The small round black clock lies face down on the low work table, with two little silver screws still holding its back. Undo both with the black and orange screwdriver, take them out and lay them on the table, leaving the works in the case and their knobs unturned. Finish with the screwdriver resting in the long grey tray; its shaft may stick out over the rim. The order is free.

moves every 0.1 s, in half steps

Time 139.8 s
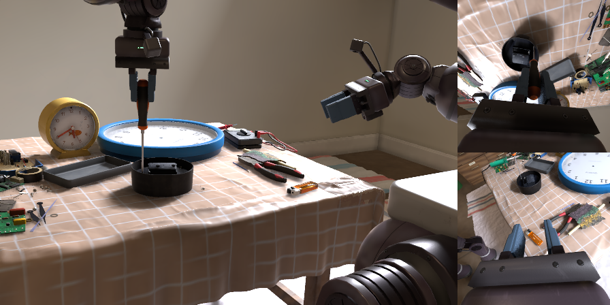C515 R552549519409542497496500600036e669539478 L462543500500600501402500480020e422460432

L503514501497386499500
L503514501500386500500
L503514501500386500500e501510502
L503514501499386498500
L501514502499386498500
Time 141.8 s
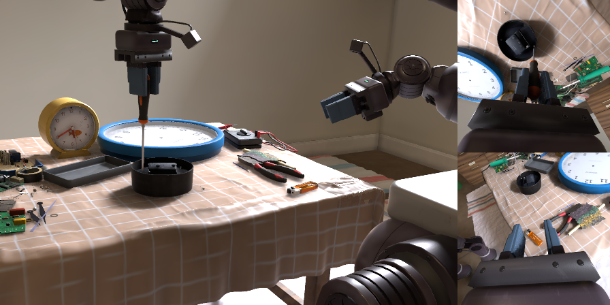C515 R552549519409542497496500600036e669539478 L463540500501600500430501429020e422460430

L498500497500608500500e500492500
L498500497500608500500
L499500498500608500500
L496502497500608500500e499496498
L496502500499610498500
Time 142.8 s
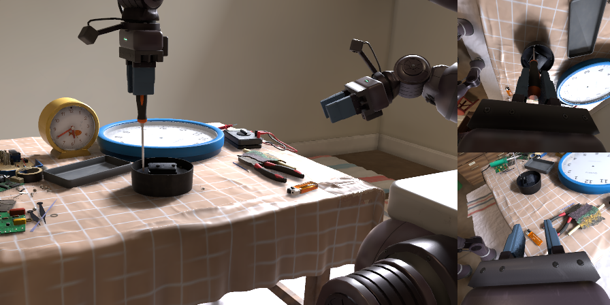C515 R552549519409542497496500600036e669539478 L461539499500600500456500590020e422457431

L497502504500610500500
L500498504500610500500
L499500503501608497500
L499500503501608497500e502496503
L499500503500612500500
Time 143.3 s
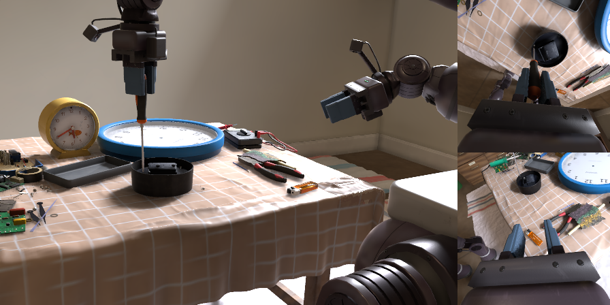C515 R552549519409542497496500600036e669539478 L461540500500600500552500585020e422456432

L502500503500614500500e501494506
L502502503502614499500
L502500503502614499500e501492506
L503500501500614500500
L503500501499604498500
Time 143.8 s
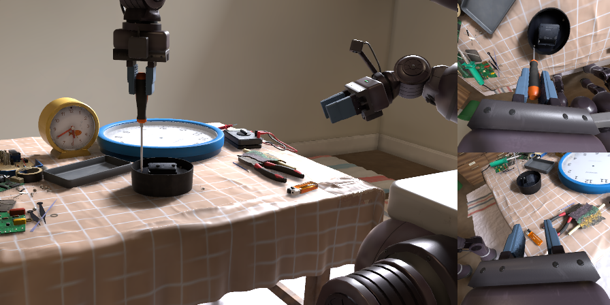C515 R552549519409542497496500600036e669539478 L461540501499600500600501497020e423455434

L503500501499572498500
L502500499500538500500
L502500499500516500500
hold
hold
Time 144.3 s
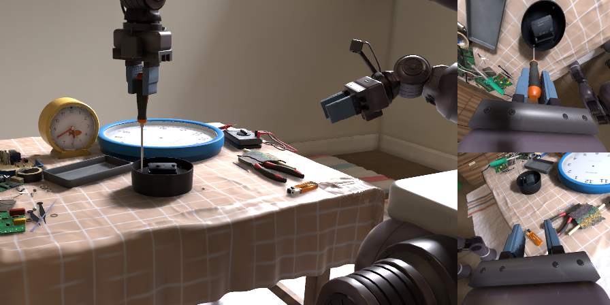C515 R552549519409542497496500600036e669539478 L462540501500600500592500462020e423455434

L499508503
L500516504
L501516502e502504508
L500512500e501498506
L500510500
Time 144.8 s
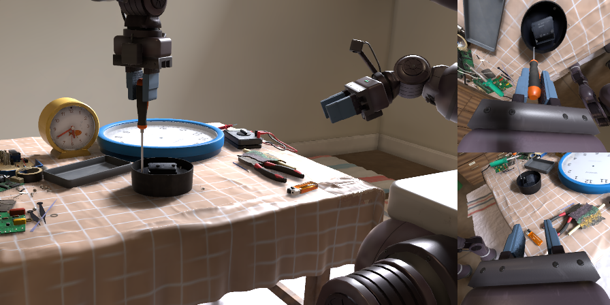C515 R552549519409542497496500600036e669539478 L462543501500600500592500462020e423456435

L500514500500492500500
L499514498500454500500
L496514497500412500500
L495514496500392500500e499510494
L497514495500388500500e499510494
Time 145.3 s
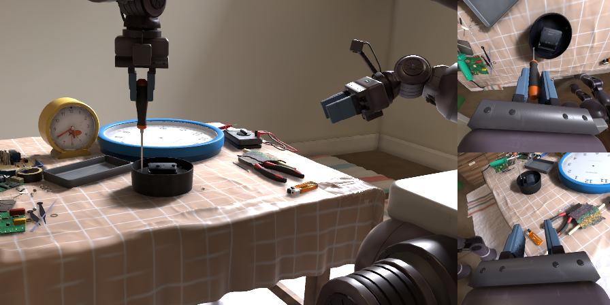C515 R552549519409542497496500600036e669539477 L461543502499600500597501523020e423457435

L497514495500386500500e499506498
L499514494500386500500e499508498
L499514494497386499500
L501514493499386498500
L501514493499386498500
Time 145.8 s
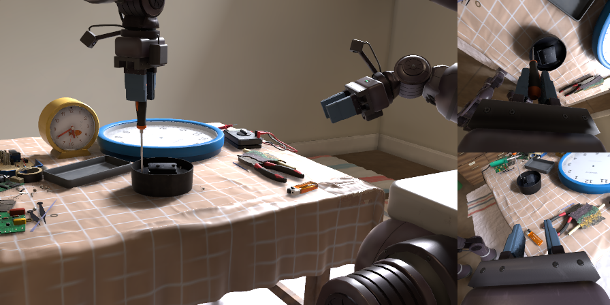C515 R552549519409542497496500600036e669539478 L461543501500600500530500596020e422458433

L502514495500386500500e500510496
L503514496498386501500e500506500
L503514496500386500500e500512496
L504514495500386500500e500512496
L503512496500386500500e499512494
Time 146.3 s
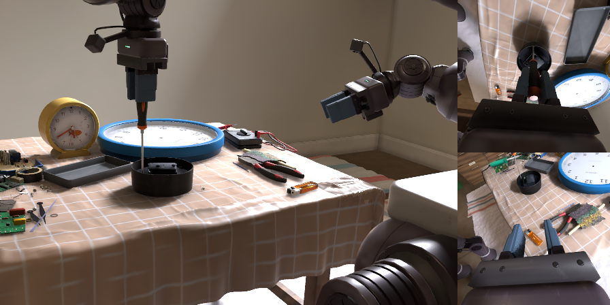C515 R552549519409542497496500600036e669539478 L462543500500600500433500574020e422460432

L503514498499388498500e500510500
L503514498499386498500
L505512497498386501500
L503512498498386501500
L503512498499386498500e501512497
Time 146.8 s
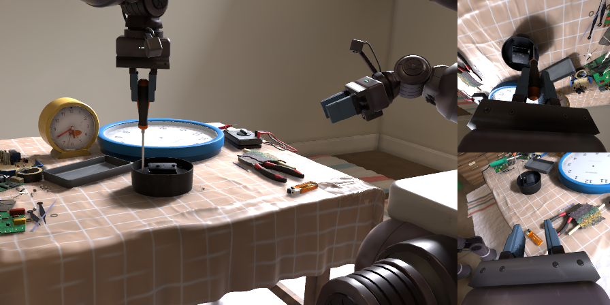C515 R552549519409542497496500600036e669539478 L462543500499600501402499480020e422462431

L503512498499386498500e501506502
L504512500499388498500
L503512501499388498500
L501512502499386498500
L501512502499386498500e501514497
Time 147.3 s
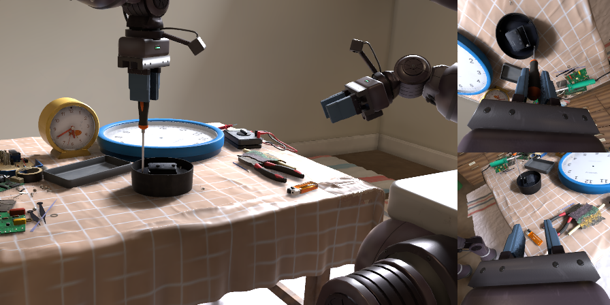C515 R552549519409542497496500600036e669539478 L463543501499600500467500406020e422464431

L501512502500386500500e500508500
L498512501502386499500e501510497
L498512501502386499500e500512496
L498512501500394500500e501510497
L500504500500432500500
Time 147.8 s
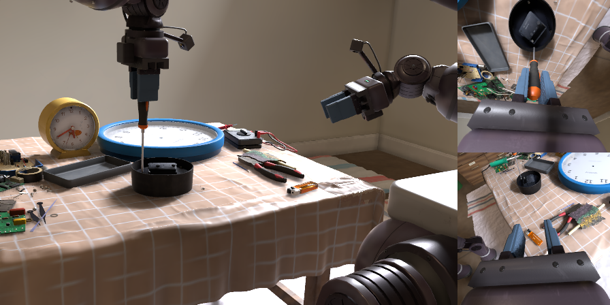C515 R552549519409542497496500600036e669539478 L462543501499600500559500420020e422466431

L499494498502478499500
L499486498502518499500
L502478499500546500500
L502486499499578498500
L502496499499600498500e499490503
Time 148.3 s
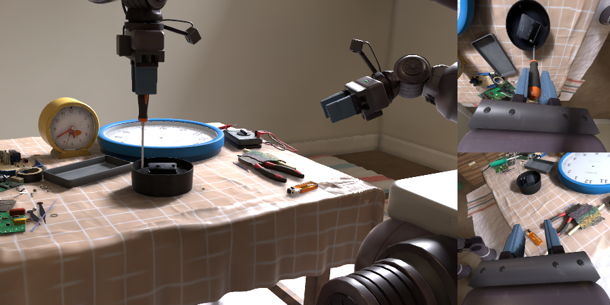C515 R552549519409542497496500600036e669539478 L462539501500600500525500403020e422464430

L501500497500610500500
L503500496500614500500
L502500495501612497500e500492500
L501502497501610497500
L499500498500610500500
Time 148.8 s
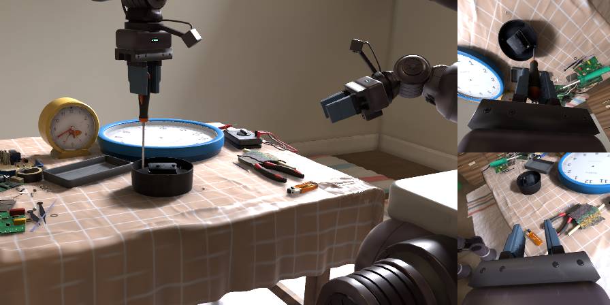C515 R552549519409542497496500600036e669539478 L463539500500600501430501429020e422462430

L498502497500608500500e500490504
L498500497500608500500
L496498497502608499500
L496500497499608498500
L496502500499608498500e500494500
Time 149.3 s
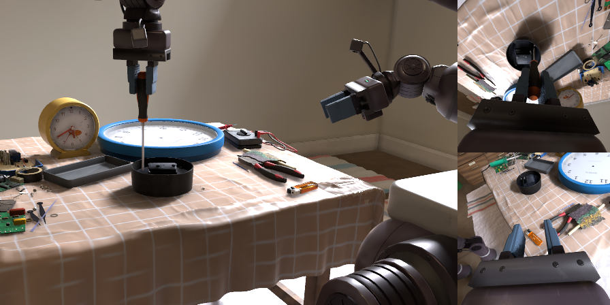C515 R552549519409542497496500600036e669539478 L462539500500600500402500521020e422460430

L498502501500610500500
L497500499502610499500e500488504
L497502499502608499500
L497500502500608500500
L499498503500608500500
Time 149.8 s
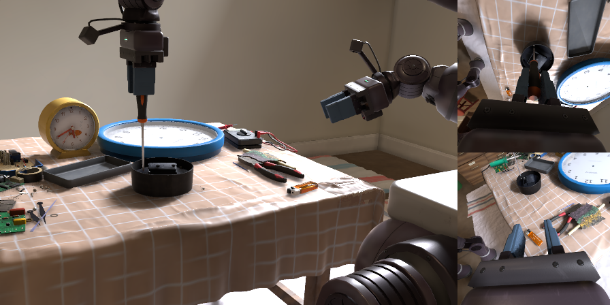C515 R552549519409542497496500600036e669539478 L461539500500600500465500594020e422459431

L497498504499608498500e502492508
L497500504499610498500
L499500503502610499500
L499502503502610499500
L499500503502610499500e502492508
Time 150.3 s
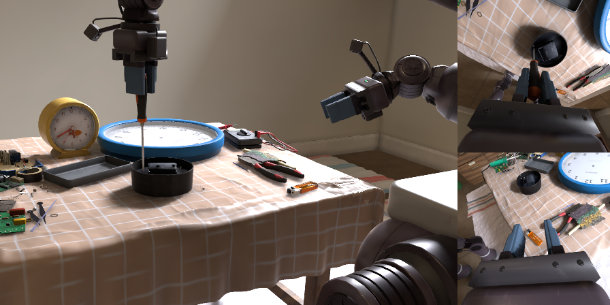C515 R552549519409542497496500600036e669539478 L461539501500600500552500585020e422458432

L502500503500612500500
L502498503500614500500
L501500502499614498500
L503500501501614497500e502494503
L504500503502604499500
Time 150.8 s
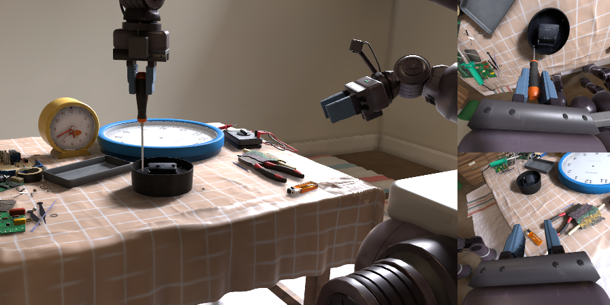C515 R552549519409542497496500600036e669539478 L462539501500600500599500488020e422456433

L503498501500572500500
L502502499500540500500
L500502500500516500500
hold
hold
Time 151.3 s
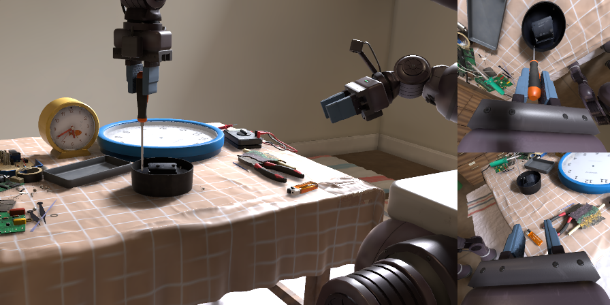C515 R552549519409542497496500600036e669539477 L462539501499600500592501462020e423456433

L502508499
L502516499
L500516500
L500512500
L500512500
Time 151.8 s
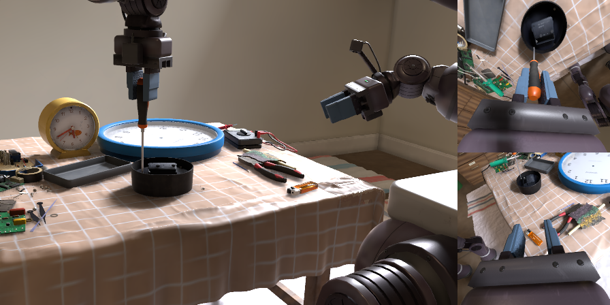C515 R552549519409542497496500600036e669539478 L462542501499600500593501462020e423458434

L500512500500494500500
L497512499500454500500e500504500
L496512497500412500500e499504498
L495512496500392500500e499504498
L497512495498388501500
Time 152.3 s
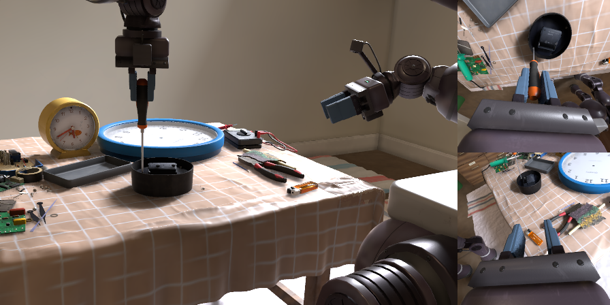C515 R552549519409542497496500600036e669539477 L461543502499600500597500523020e423458434

L497512495498386501500
L499512494500386500500
L499512494500386500500
L501512493499386498500e500508496
L502512495499386498500e501508497
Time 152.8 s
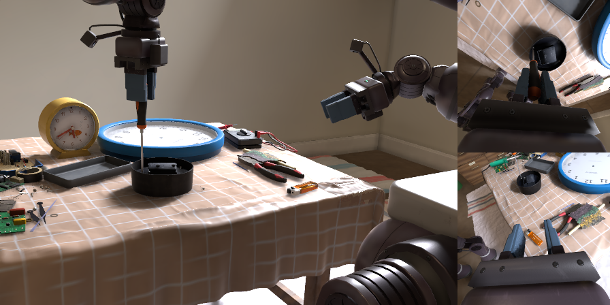C515 R552549519409542497496500600036e669539478 L461543501499600500529500596020e422460432

L502512495499386498500e501508497
L502512495497386499500e500508500
L504512495497388499500
L504512495500388500500
L504512495500386500500
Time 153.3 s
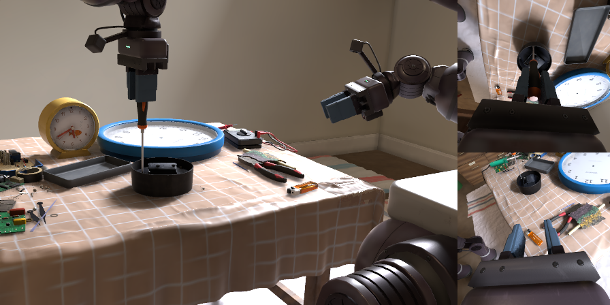C515 R552549519409542497496500600036e669539478 L462543500499600501433499574020e422461431

L503512496499386498500e502510499
L503512498499386498500e502506503
L503512498499386498500
L504512500497388499500
L504512500499388498500
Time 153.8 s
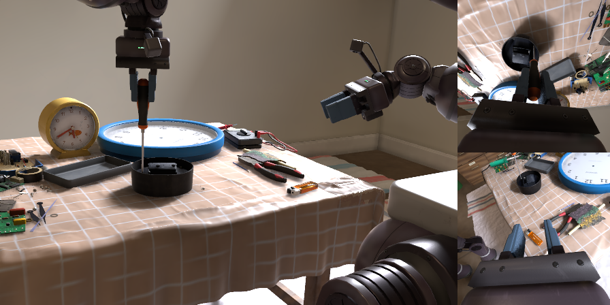C515 R552549519409542497496500600036e669539478 L462543500499600500402499480020e422463430

L504512500499386498500e501514497
L503512501499386498500e501510502
L504512503499386498500e501510502
L503512501499386498500e502512499
L501512502500386500500e501514497
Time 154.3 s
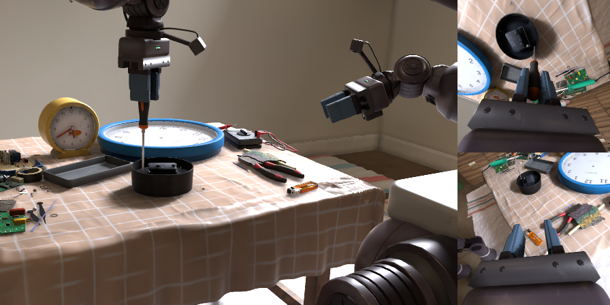C515 R552549519409542497496500600036e669539478 L463543501499600500458500409020e422465431

L501512502500388500500e501514497
L499512503502388499500e501512497
L498512501502386499500e500512496
L498510501500394500500e500512496
L498502501500432500500
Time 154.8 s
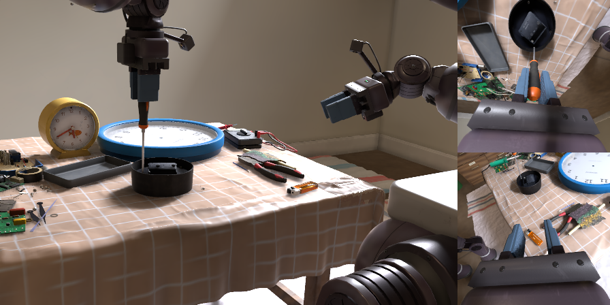C515 R552549519409542497496500600036e669539477 L462543501499600500559500420020e422468430

L499494498
L500484500
L500478500500498500500
L500486500
L500496500
